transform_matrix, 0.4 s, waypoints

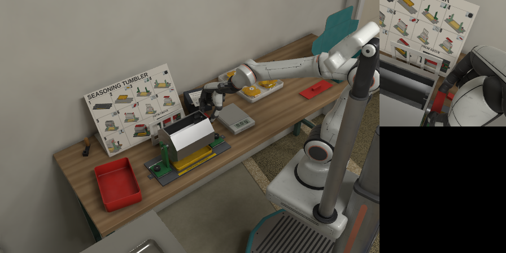R 524 133 180, 8 34 -94, 97 -25 -1, 24, tips 23 36 176, 23 97 178, 9 64 89, -14 61 79, -31 59 72. Base. Camera -299 1076 1218, 53 -53 -66, -75 -66 -7
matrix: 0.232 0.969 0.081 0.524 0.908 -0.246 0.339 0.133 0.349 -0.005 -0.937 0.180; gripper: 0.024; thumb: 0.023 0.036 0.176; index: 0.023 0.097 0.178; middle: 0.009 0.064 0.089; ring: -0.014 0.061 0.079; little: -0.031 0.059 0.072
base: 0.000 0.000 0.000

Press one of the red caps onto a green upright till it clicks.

matrix: 0.224 0.971 0.078 0.523 0.910 -0.238 0.339 0.132 0.348 -0.005 -0.937 0.178; gripper: 0.008; thumb: 0.027 0.076 0.163; index: 0.028 0.056 0.163; middle: 0.009 0.063 0.089; ring: -0.015 0.062 0.079; little: -0.030 0.059 0.073
